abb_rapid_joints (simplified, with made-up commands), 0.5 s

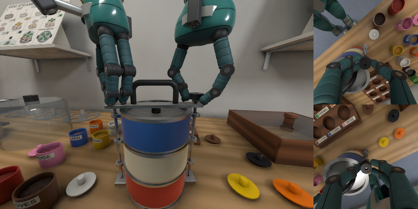R joints 99 40 -65 100 99 -99 -161, 407 -30 200, 0 -1 -100, -45 -89 1, 20, tips 0 -19 146, 12 18 147, -12 18 147. L joints 96 58 -64 115 -76 97 129, 378 124 200, -1 1 -100, 65 76 1, 20, tips 0 19 146, 12 -18 147, -12 -18 147. Torso joints 483. Base. Head 9 14. Camera 201 14 229, 96 14 -25, 15 -99 0
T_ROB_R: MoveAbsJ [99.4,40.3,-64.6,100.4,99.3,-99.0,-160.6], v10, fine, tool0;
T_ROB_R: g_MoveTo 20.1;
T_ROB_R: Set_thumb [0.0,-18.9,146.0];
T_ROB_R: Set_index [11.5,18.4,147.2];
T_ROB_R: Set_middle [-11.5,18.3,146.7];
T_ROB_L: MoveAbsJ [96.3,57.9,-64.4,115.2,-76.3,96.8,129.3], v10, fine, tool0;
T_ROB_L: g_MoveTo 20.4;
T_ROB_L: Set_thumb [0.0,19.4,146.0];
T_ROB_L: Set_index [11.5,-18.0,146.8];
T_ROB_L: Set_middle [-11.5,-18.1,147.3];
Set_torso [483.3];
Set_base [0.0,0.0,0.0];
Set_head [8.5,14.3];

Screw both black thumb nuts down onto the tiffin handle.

T_ROB_R: MoveAbsJ [101.1,41.6,-67.3,100.1,101.1,-96.7,-110.7], v30, fine, tool0;
T_ROB_R: g_MoveTo 1.3;
T_ROB_R: Set_thumb [0.0,-7.2,141.8];
T_ROB_R: Set_index [11.5,8.5,144.2];
T_ROB_R: Set_middle [-11.5,9.8,144.6];
T_ROB_L: MoveAbsJ [93.5,55.9,-60.6,114.7,-77.8,99.9,78.7], v40, fine, tool0;
T_ROB_L: g_MoveTo 2.4;
T_ROB_L: Set_thumb [0.0,7.5,141.8];
T_ROB_L: Set_index [11.5,-9.8,144.7];
T_ROB_L: Set_middle [-11.5,-8.6,144.4];
Set_head [8.6,14.3];
